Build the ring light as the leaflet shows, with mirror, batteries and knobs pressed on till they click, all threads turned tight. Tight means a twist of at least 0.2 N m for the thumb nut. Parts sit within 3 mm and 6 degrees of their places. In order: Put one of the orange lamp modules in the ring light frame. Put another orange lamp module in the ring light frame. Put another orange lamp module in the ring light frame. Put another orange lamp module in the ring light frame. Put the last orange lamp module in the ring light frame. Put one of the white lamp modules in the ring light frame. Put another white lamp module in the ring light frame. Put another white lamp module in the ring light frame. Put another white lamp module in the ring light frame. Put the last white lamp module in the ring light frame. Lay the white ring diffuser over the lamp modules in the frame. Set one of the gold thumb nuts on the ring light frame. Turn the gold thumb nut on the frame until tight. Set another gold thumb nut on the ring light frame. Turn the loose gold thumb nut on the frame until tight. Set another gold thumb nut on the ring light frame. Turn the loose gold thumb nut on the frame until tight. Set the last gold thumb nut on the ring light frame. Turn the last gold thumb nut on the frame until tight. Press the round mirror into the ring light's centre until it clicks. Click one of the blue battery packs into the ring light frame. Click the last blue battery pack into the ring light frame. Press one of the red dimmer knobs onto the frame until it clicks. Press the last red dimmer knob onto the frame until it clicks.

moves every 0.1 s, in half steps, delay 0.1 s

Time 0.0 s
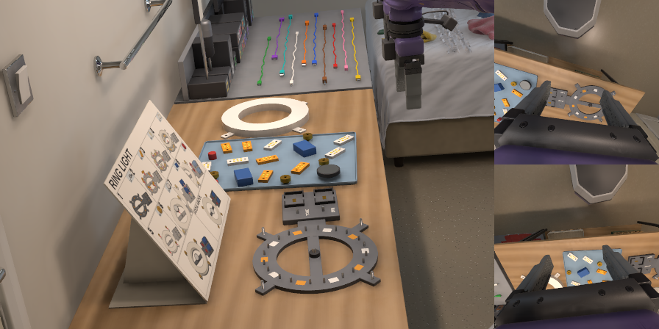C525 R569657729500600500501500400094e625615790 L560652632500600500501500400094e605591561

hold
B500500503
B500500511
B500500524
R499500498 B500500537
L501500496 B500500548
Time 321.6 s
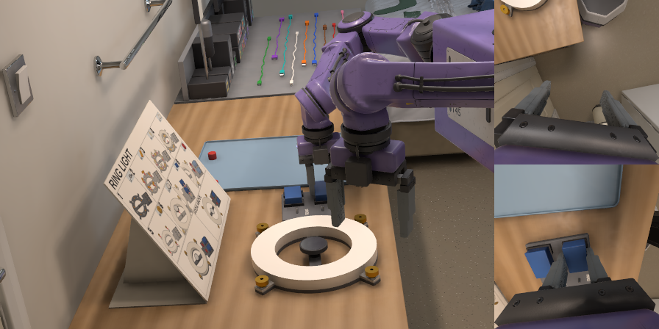C525 R515712660499600500600501499037e550645736 L523652508500600500587500451094e605601490

hold
hold
hold
R502498499
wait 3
R500498500
hold
R500496500
hold
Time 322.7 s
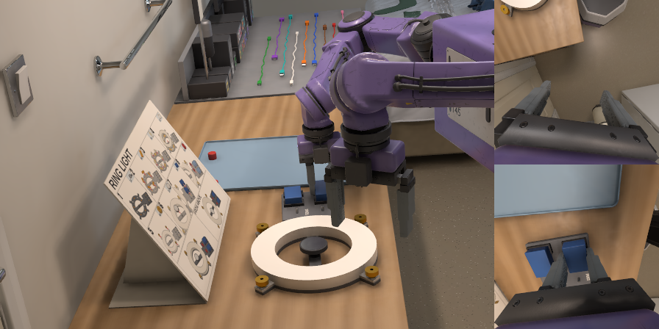C525 R515712660499600500600501499037e550645736 L523652508500600500587500451094e605601490

hold
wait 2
R500496500
R500492500
R500486500
R500484500
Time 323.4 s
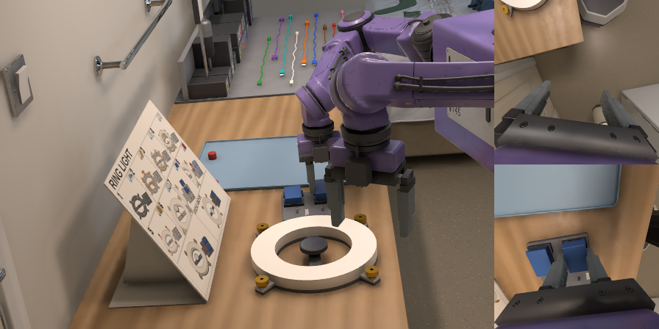C525 R515711660499600500600501499037e550645736 L523652508500600500587500451094e605601490

hold
R501494502
hold
R501502502
hold
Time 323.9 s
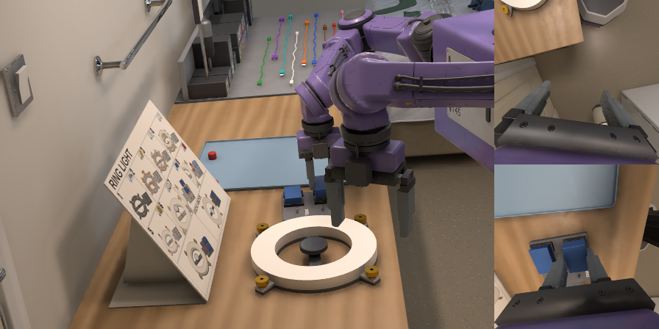C525 R515709660499600500600501499037e550644736 L523652508500600500587500451094e605601490

hold
hold
hold
R501498497494500500500
R501496496485500500500
R501496496482500502500
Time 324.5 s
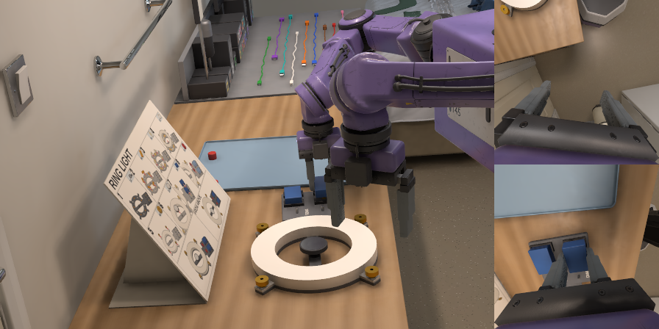C525 R515709660499600499600501499037e550644736 L523652508500600500587500451094e605601490

R501496496480500502500
R500496500
R499496503
R499500504
R501506502
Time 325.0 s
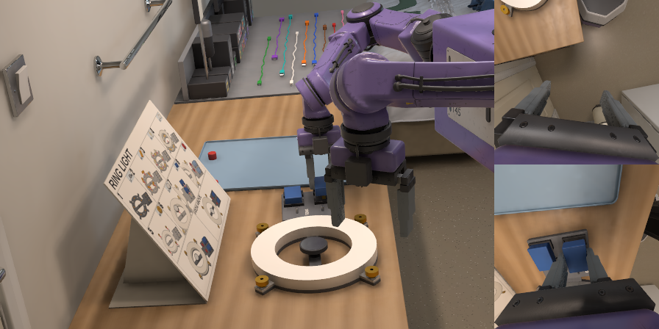C525 R515709659498599488600501499037e556641739 L523652508500600500587500451094e605601490

R501508502
R500508500
R500504500
hold
hold
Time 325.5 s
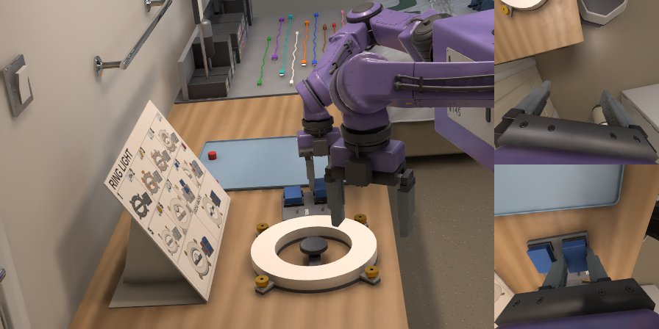C525 R515710660499599488600501499037e556641739 L523652508500600500587500451094e605601490

hold
R500502500
R500504500
R502508499
R502510499
R500512500
R500512500
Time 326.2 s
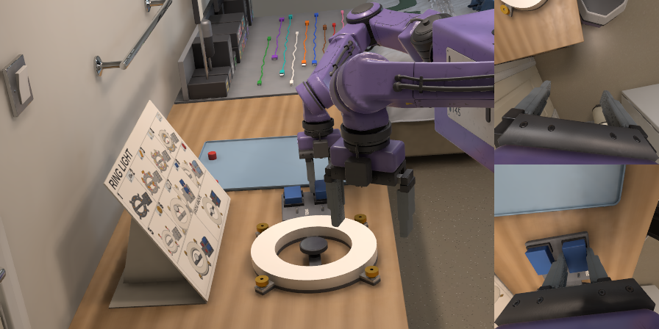C525 R515711660499599488600501499037e556641739 L523652508500600500587500451094e605601490

R500500500
hold
hold
hold
hold
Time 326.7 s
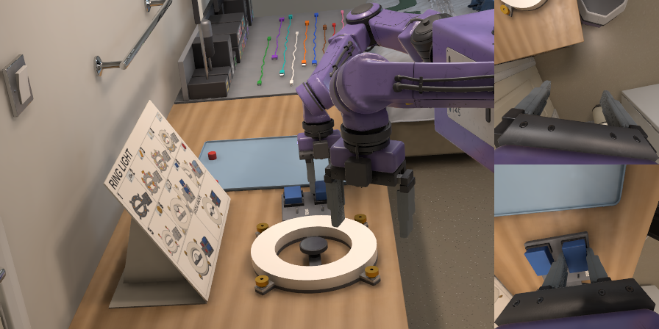C525 R515712660499599488600501498037e555641739 L523652508500600500587500451094e605601490

hold
hold
hold
R500502500
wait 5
R498504501
R500504500
R501502502
R503502501
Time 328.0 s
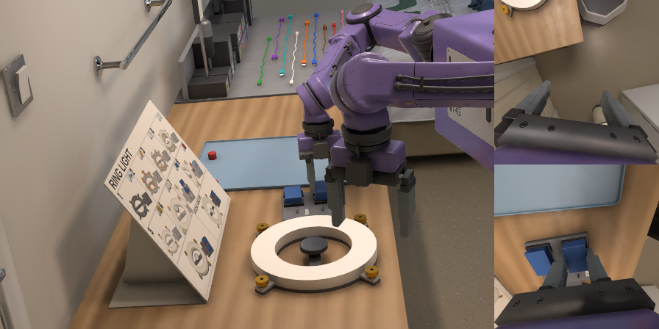C525 R515712660499599488600501499037e555642739 L523652508500600500587500451094e605601490

R502502499
R501504497
R499502496
hold
R499502498
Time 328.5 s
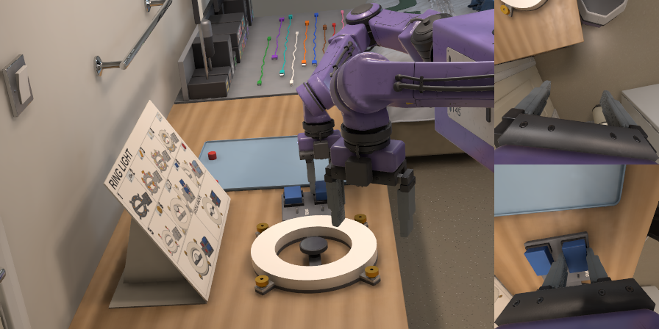C525 R515712659499599489600501499037e555642739 L523652508500600500587500451094e605601490

R498502501
R496502501
R496504501
R497504505
hold
R498504507
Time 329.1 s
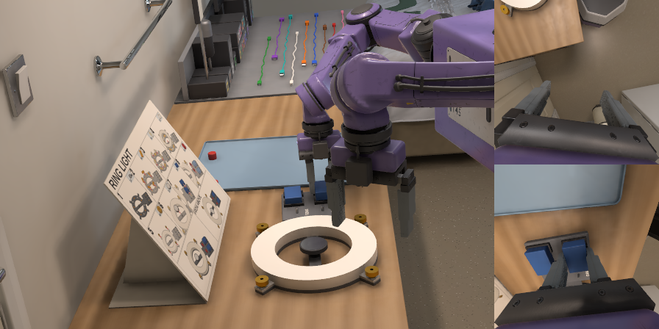C525 R515712659499599488600501499037e555642739 L523652508500600500587500451094e605601490

R500504506
R504504505
hold
R504504501
R506502498
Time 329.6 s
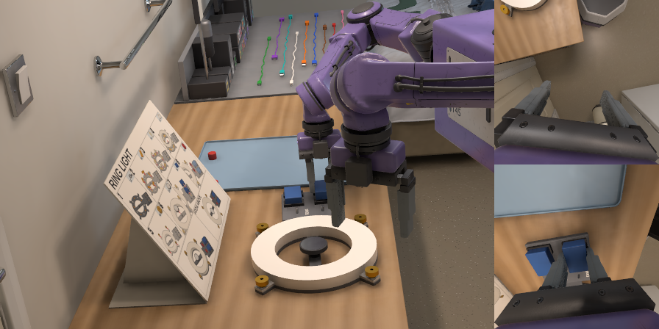C525 R515711660498599488600501498037e556641739 L523652508500600500587500451094e605601490

R507502496
hold
R504502494
R504502492
R503502491
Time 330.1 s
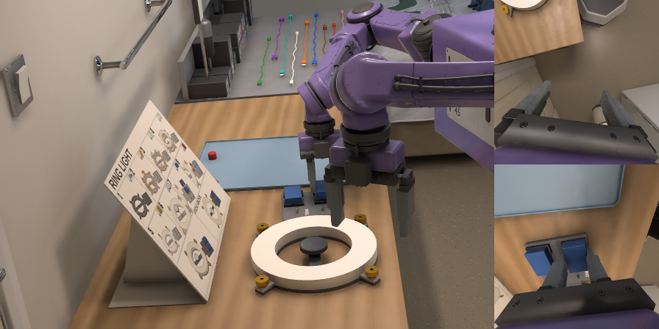C525 R516711660498599488600502498037e556641739 L523652508500600500587500451094e605601490

R502502493
hold
R502502499
R501502502
R501504502500500500500
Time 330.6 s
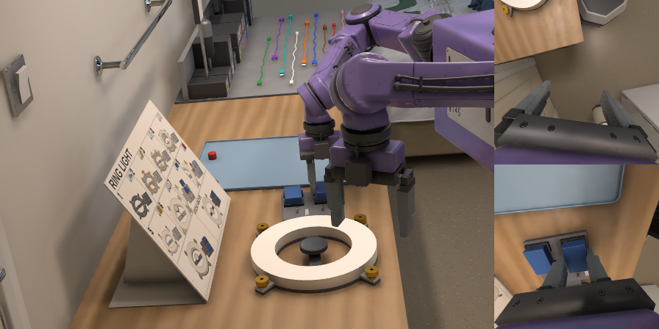C525 R516712659498599488600502498037e555642739 L523652508500600500587500451094e605601490

R501504502500502500500
R502506499
R500504500
R500504500499502498500
hold
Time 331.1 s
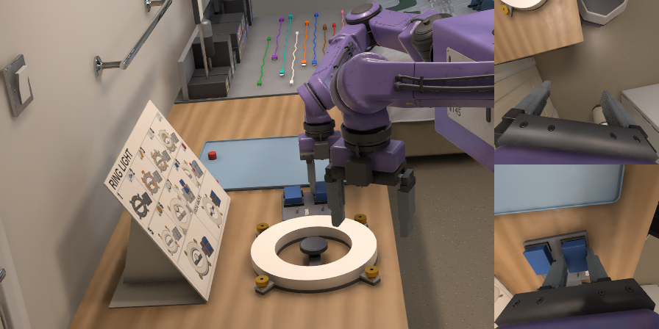C525 R516712659498599488600502498037e555642739 L523652508500600500587500451094e605601490

R500502500
R500502500498500501500
hold
hold
hold
hold
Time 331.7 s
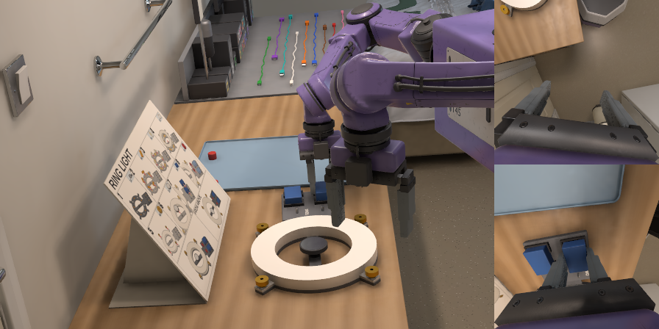C525 R516712659498599487600501497037e555641739 L523652508500600500587500451094e605601490

hold
R501504502
R502504499
R502502499
R501502497
hold
R499502496
hold
R497502499
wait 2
R496502499
R496502501
R499502503
hold
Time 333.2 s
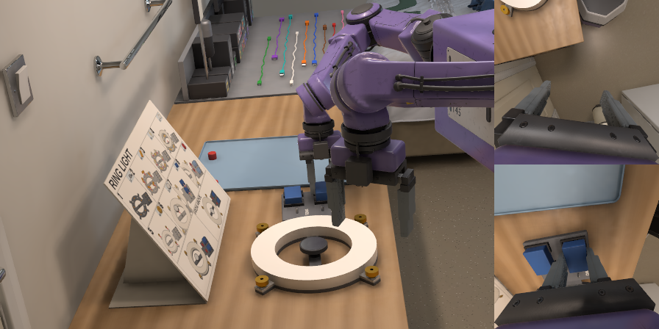C525 R515712659499599487600501497037e555642739 L523652508500600500587500451094e605601490

hold
R501502502
R503504503
hold
R504502501
R506502498
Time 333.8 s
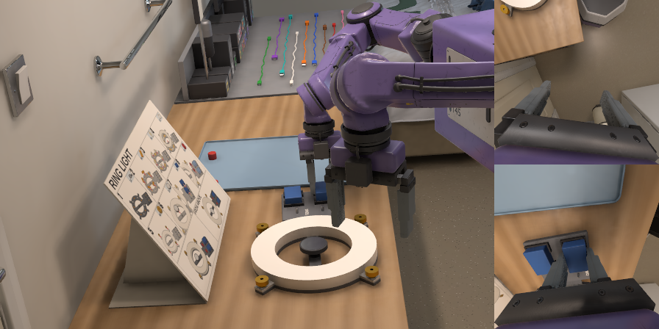C525 R515712659498599487600502497037e556641739 L523652508500600500587500451094e605601490

hold
R506504498
R508502498
R502498499500500500500
hold
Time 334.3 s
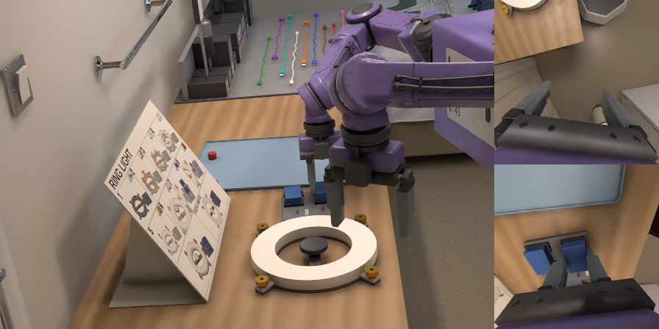C525 R516712659497599487600502498037e556641739 L523652508500600500587500451094e605601490

hold
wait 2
R501496502501500497500
R499494504
R499488504501500497500
R499486504
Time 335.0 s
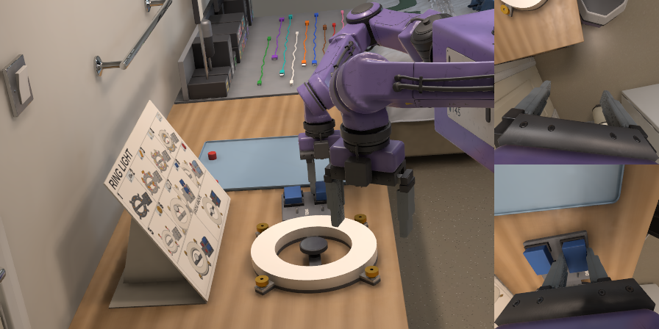C525 R516711659498599487600501497037e556641739 L523652508500600500587500451094e605601490

R499488503
hold
hold
R500502500
hold
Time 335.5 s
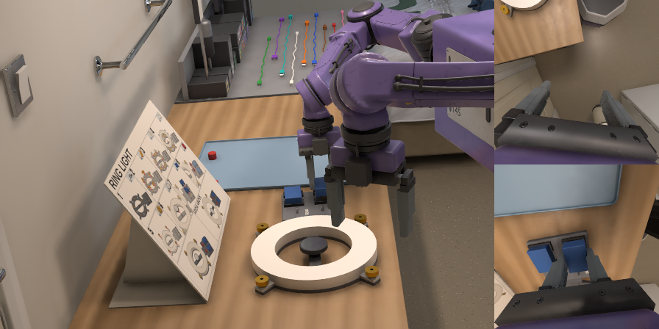C525 R515709660499599488600501497037e556641739 L523652508500600500587500451094e605601490

hold
hold
hold
R500502500
R499506498
R499510498
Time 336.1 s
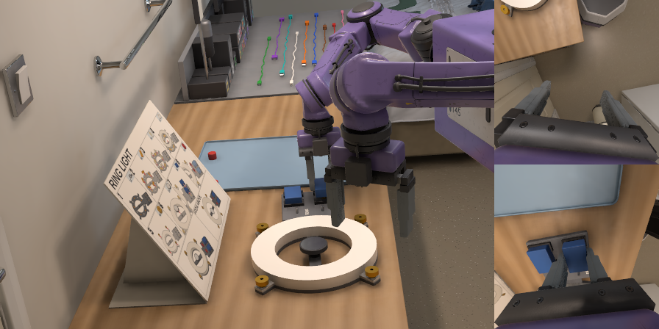C525 R515710660499599488600501497037e556641739 L523652508500600500587500451094e605601490

R500510500
R500512500
R500512500
R500514500
R500500500
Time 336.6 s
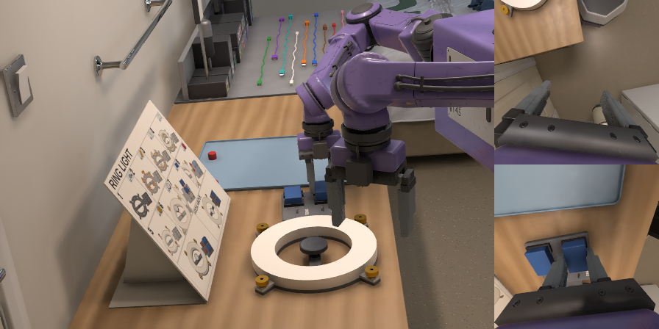C525 R515712659499599488600501498037e555641739 L524652508500600500587500451094e605601490

hold
hold
hold
hold
hold
hold
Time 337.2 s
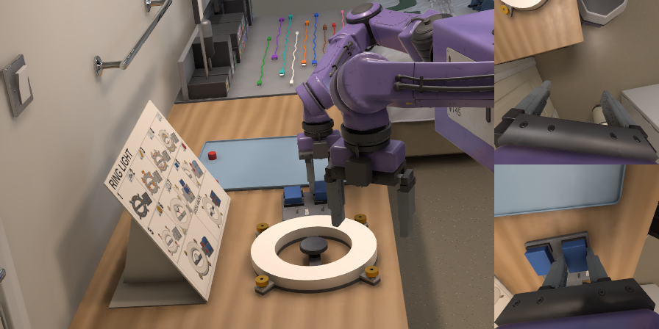C525 R515711659499599488600501498037e555641739 L523652508500600500587500451094e605601490

hold
R500502500
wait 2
R500504500
hold
R500502500
hold
R499502503
R501504502
R502504499
R504502499
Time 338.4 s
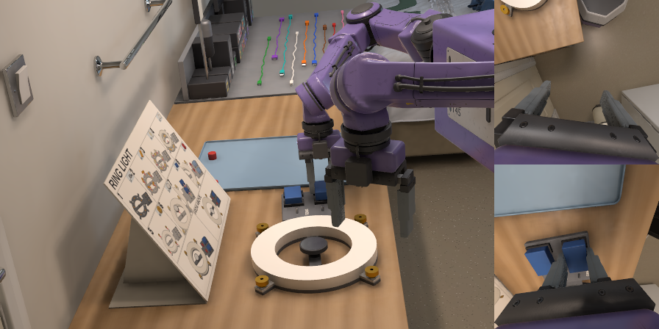C525 R515712659499599488600501497037e555641739 L523652508500600500587500451094e605601490

R501502497
R499502498
hold
R497502497
hold
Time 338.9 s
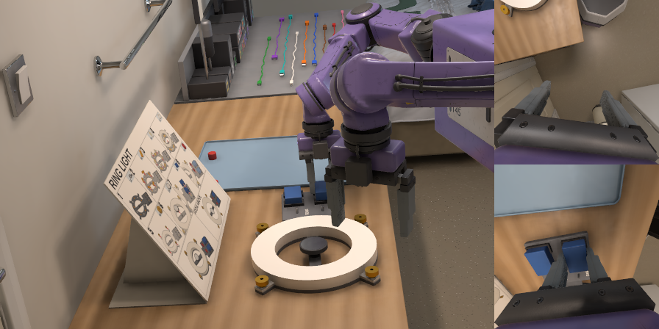C525 R515712659499599488600501497037e555641739 L523652508500600500587500451094e605601490

R496502499
R499502503
R499504503
hold
R501506502
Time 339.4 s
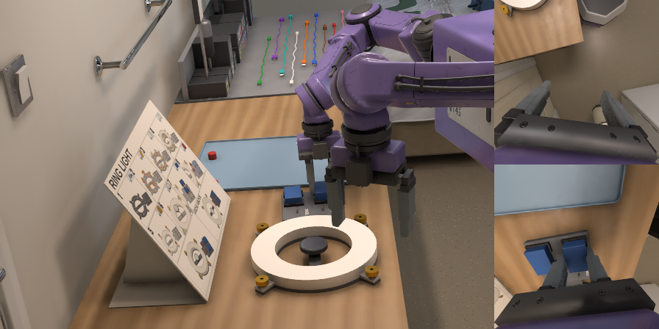C525 R515712659499599487600501498037e555641739 L523652508500600500587500451094e605601490

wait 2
R501504502
R500504500
R500502500
hold
R500502500500502500500
R500504500
hold
R500502500
R501502502
hold
R502504499
hold
R501502497
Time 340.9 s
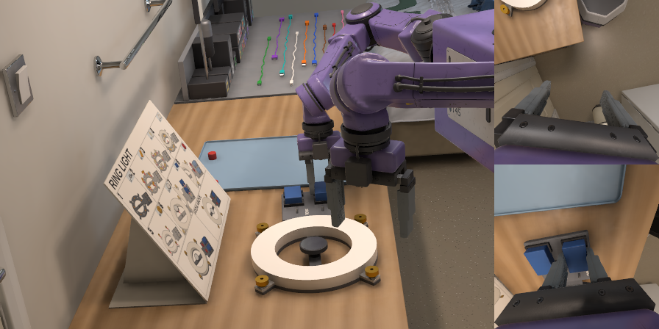C525 R515712659498599487600501497037e555641739 L523652508500600500587500451094e605601490

R501502497499500498500
R499502498
R497502497
hold
R497502499
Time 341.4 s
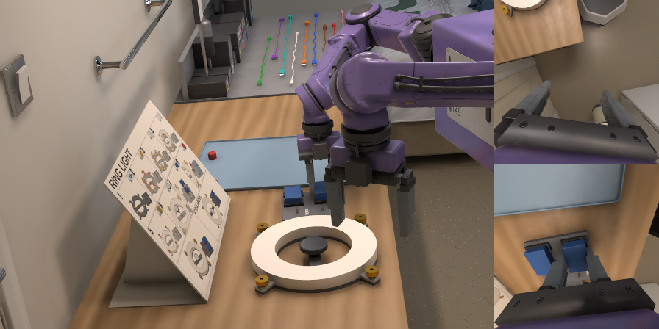C525 R515712659499599487600501497037e555642739 L523652508500600500587500451094e605601490

R498502501
R496502501
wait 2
R499504503
R499502504
hold
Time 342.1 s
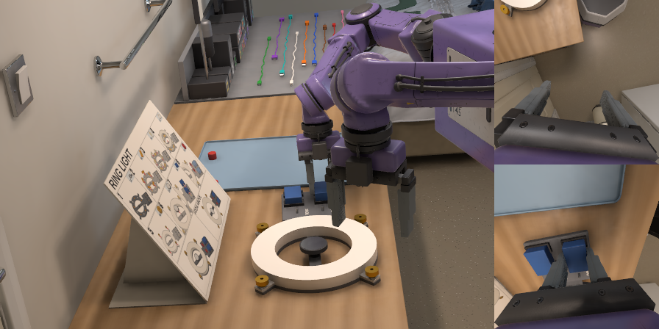C525 R515712659499599487600500497037e555642739 L523652508500600500587500451094e605601490

R501504502
R503504503
hold
R504502501
hold
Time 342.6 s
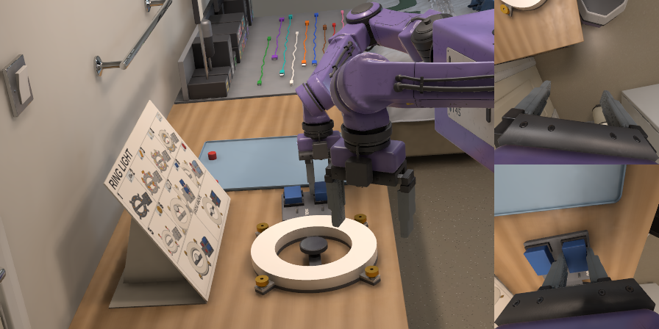C525 R515712659498599487600501497037e555641739 L523652508500600500587500451094e605601490

R506504498
hold
R505502496
R503502495
hold
R502502493
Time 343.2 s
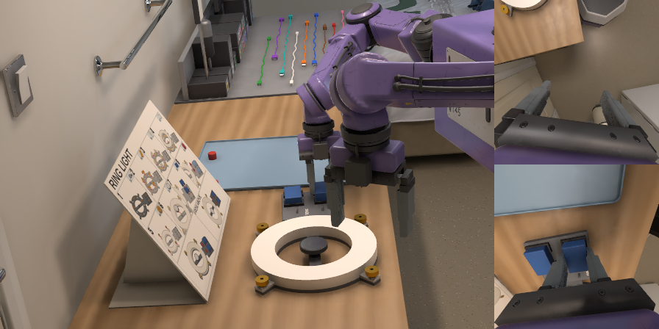C525 R515712659498599487600501497037e555641739 L523652508500600500587500451094e605601490

R499502492
R498500492
hold
R496502495
R497502497
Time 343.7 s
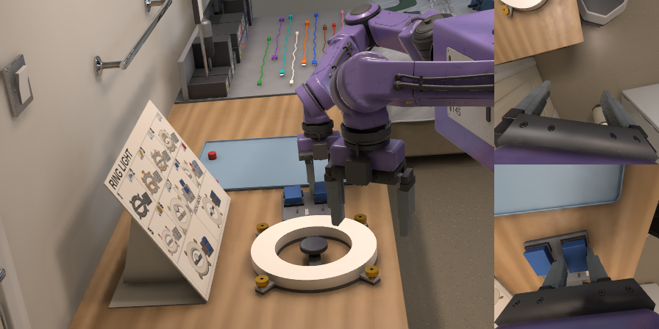C525 R515712659499599488600500497037e554642738 L523652508500600500587500451094e605601490

R497502499
R498502501498502501500
R499502503
R499502504
hold
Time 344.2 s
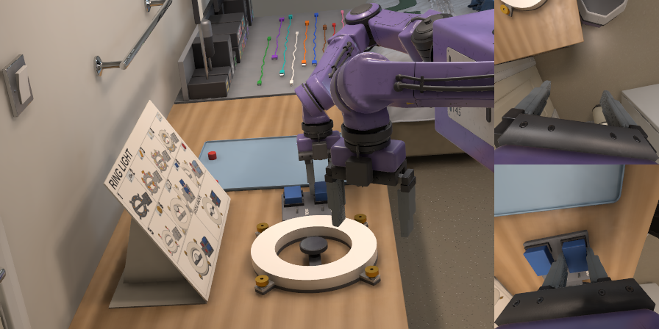C525 R515712659499599487600500496037e555641738 L523652508500600500587500451094e605601490

R501502504
hold
R499504503
R497504505500498500500
R498504507
R501504508
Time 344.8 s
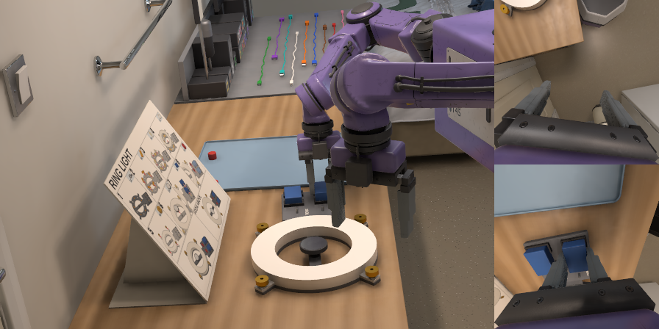C525 R515712659499599487600500496037e555641739 L523652508500600500587500451094e605601490

R499500503500500500500
hold
hold
hold
hold
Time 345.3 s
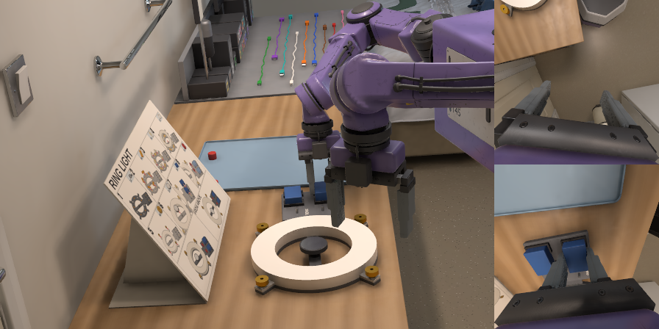C525 R515712659499599486600500497037e556641739 L523652508500600500587500451094e605601490

hold
R499498504503500501500
R499494504504498501500
R500488506
R500484506
R499488504503500501500
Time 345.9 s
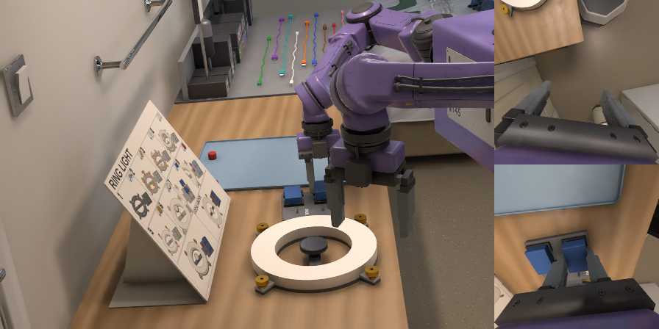C525 R515711659499599487600501498037e555641739 L523652508500600500587500451094e605601490

hold
R501498497
R502500499
R502502499
hold
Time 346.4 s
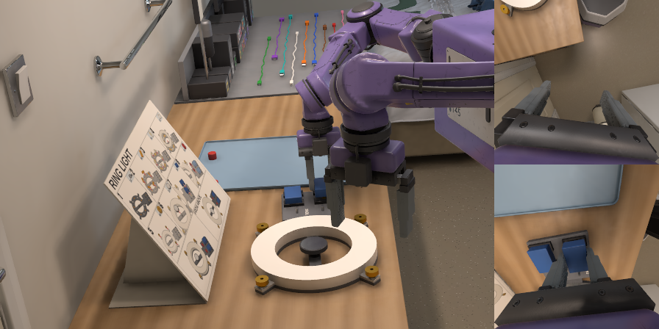C525 R515710660499599488600501497037e556641739 L523652508500600500587500451094e605601490

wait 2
R500500500
R501502497500504500500
R505506496500508500500
R505508496
R503510497
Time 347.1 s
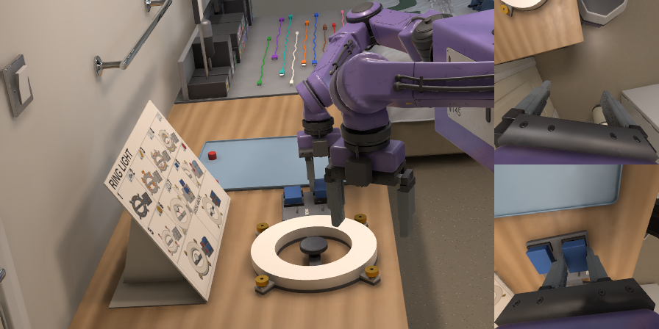C525 R516711659498599488600501495037e555641739 L523652508500600500587500451094e605601490

R502510499
R500512500
R501514502
R500500500
hold
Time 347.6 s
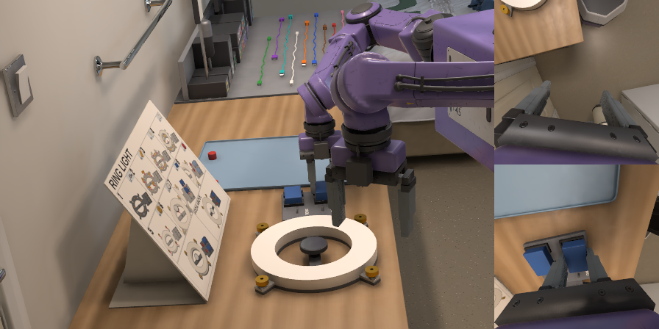C525 R516712659498599488600501494037e555641739 L524652508500600500587500451094e605601490

hold
hold
hold
hold
hold
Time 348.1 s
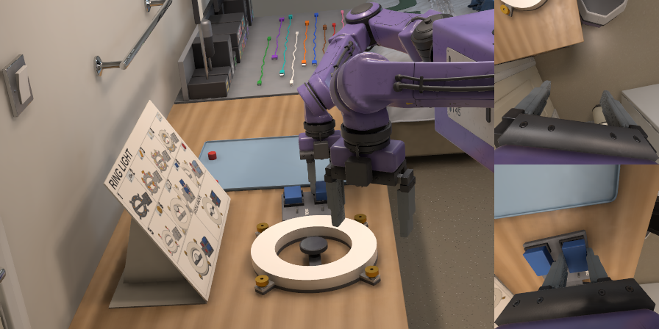C525 R516711659498599488600501494037e555641739 L523652508500600500587500451094e605601490

hold
R500502500
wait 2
R500504500
hold
R500502500
hold
R499502503
R501504502
R503502501
R502502499
R501502497
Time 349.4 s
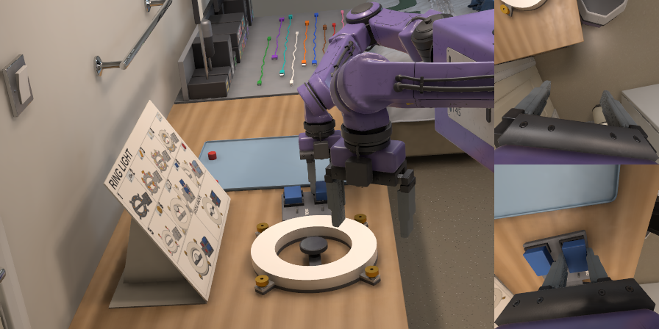C525 R516711659498599488600501494037e555641739 L523652508500600500587500451094e605601490

hold
R499504498
R499502498
R497502497
R497502499
R498502501
